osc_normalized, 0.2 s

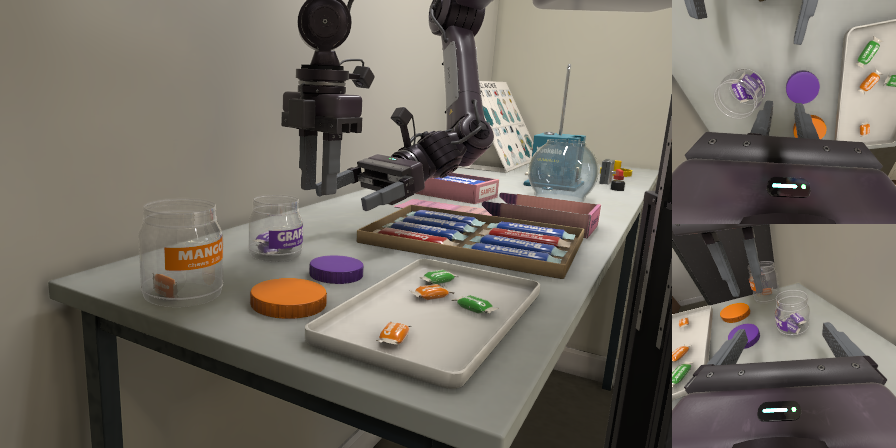R 378 -130 86, 75 61 -25, 63 -78 0, 110. L 413 -23 122, 1 0 -100, -72 69 0, 31. Base. Camera 364 770 265, 3 -97 -24, -100 -4 3

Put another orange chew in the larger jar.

[0.000, 0.000, 0.000, 0.000, 0.000, 0.000, -1.00, -0.235, 0.170, -0.018, -0.006, 0.007, -0.146, 0.43, 0.000, 0.000, 0.000]
